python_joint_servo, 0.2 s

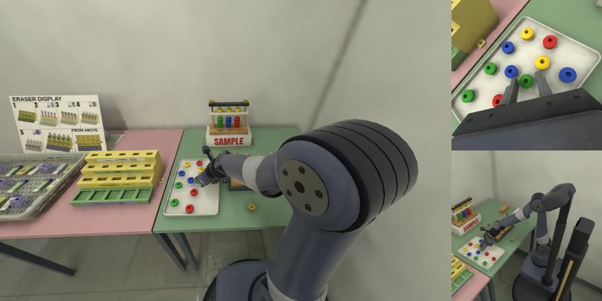R joints -24 17 109 47 25 -67, 451 246 23, 39 51 -76, 79 -61 0, 37. Torso joints 304. Base. Camera 25 151 539, 76 -3 -65, -3 -100 0
arm.servo_j([-0.411, 0.293, 1.908, 0.828, 0.433, -1.174])
arm.gripper.move(0.037)
torso.move(0.304)
base.move(0.000, 0.000, 0.000)

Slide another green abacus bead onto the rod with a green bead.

arm.servo_j([-0.411, 0.296, 1.903, 0.826, 0.438, -1.175])
